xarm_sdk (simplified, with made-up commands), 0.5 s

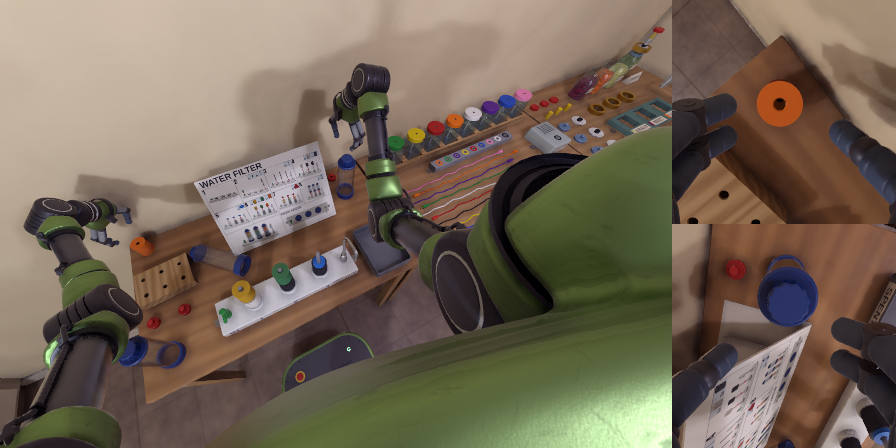R 675 -360 294, 0 0 -100, -93 -36 0, 60, tips 0 -39 146, 12 38 147, -12 38 147. L 772 421 150, 17 18 -97, 72 -70 0, 60, tips 0 39 145, 12 -38 147, -12 -38 147. Base. Camera 96 -30 885, 45 -23 -87, -45 -89 0
right.set_servo_cartesian([674.6, -359.6, 294.3, -179.9, 0.0, -69.2])
right.set_gripper_position(407)
right.move_thumb(0.0, -39.4, 145.7)
right.move_index(11.5, 38.3, 146.7)
right.move_middle(-11.5, 37.9, 146.7)
left.set_servo_cartesian([771.9, 421.3, 149.7, -179.9, -14.2, 45.9])
left.set_gripper_position(403)
left.move_thumb(0.0, 38.7, 145.2)
left.move_index(11.5, -38.3, 146.8)
left.move_middle(-11.5, -38.2, 146.8)
base.move(0.0, 0.0, 0.0)

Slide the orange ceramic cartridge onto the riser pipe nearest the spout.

right.set_servo_cartesian([674.5, -359.6, 247.4, -179.9, 0.0, -69.2])
right.set_gripper_position(408)
right.move_thumb(0.0, -38.9, 145.8)
right.move_index(11.5, 39.1, 146.7)
right.move_middle(-11.5, 38.3, 146.7)
left.set_servo_cartesian([771.4, 421.5, 103.1, -180.0, -14.1, 45.9])
left.set_gripper_position(407)
left.move_thumb(0.0, 39.0, 145.2)
left.move_index(11.5, -38.6, 146.9)
left.move_middle(-11.5, -39.2, 146.9)
